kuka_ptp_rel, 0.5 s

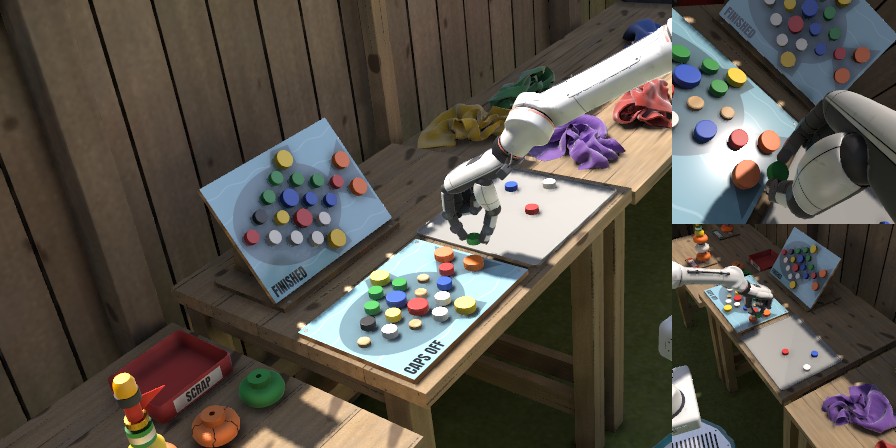R joints -32 2 117 -23 30 14, 543 292 892, 1 -2 -100, 93 37 0, 10, tips 22 44 176, 22 90 177, 9 62 91, -14 58 81, -31 59 73. Torso joints 374. Base. Camera -575 1289 1764, 75 -46 -47, -58 -80 -16

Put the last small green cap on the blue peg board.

PTP_REL {A1 -4.61, A2 11.82, A3 -13.87, A4 17.04, A5 1.43, A6 -25.97}
GRIP(0.0)
SET_middle({middle_x 0.0, middle_y 2.5, middle_z -1.5})
SET_ring({ring_x -0.4, ring_y 2.8, ring_z -1.1})
